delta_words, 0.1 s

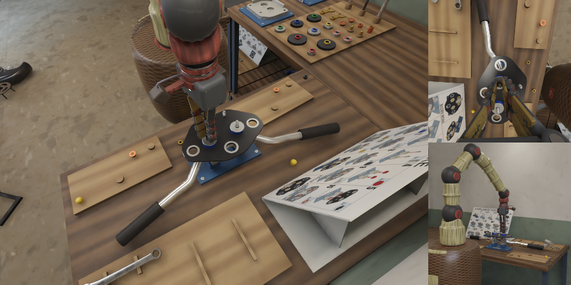R -42 421 325, 0 100 0, -57 0 82, 13. Camera 1422, -6 82 57, 100 7 0

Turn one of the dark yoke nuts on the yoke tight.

R left 1 down 1 away 1 cw 29 close 4
